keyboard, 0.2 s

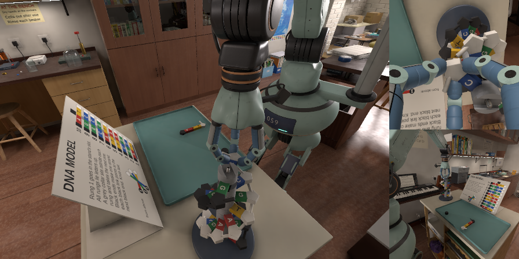R 66 274 274, 0 100 -6, -21 -6 -98, 19, tips 0 -17 146, 16 9 146, -14 9 146. Base. Camera 520, -3 60 80, 100 5 0

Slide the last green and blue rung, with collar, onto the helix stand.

> f4 w1 q1 x15
